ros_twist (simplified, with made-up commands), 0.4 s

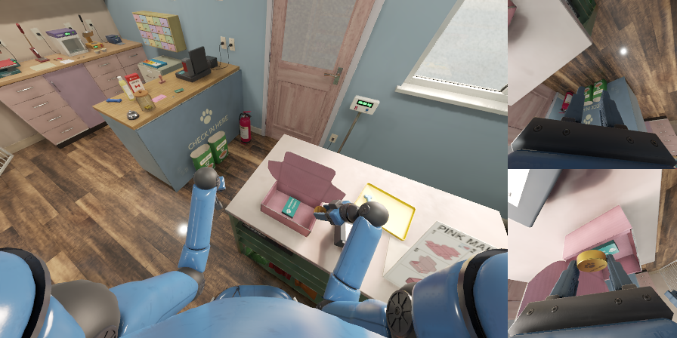R 431 -290 990, 44 32 -84, -60 80 0, 52. L 526 170 1021, 41 8 -91, -19 98 -1, 30. Base. Head 0 50. Camera 107 0 1658, 64 0 -77, 0 -100 0

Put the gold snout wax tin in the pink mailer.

right_twist: {linear: {x: 0.152, y: 0.204, z: 0.000}, angular: {x: -0.01, y: 0.00, z: 0.18}}
right_gripper: {position: 0.049}
left_twist: {linear: {x: 0.000, y: 0.000, z: 0.000}, angular: {x: 0.00, y: 0.00, z: 0.00}}
left_gripper: {position: 0.030}
cmd_vel: {linear: {x: 0.000, y: 0.000}, angular: {z: 0.000}}
head: {pan: 0.00, tilt: 0.00}
